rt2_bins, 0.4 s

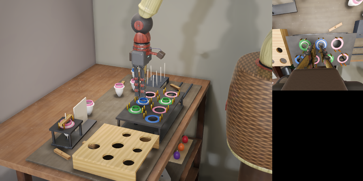R 538 43 138, 0 0 -100, 0 -100 0, 17. Base. Camera 89 1158 687, 36 -84 -41, -92 -39 0

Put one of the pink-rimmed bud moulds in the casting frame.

0 144 116 129 128 128 128 223 128 128 128
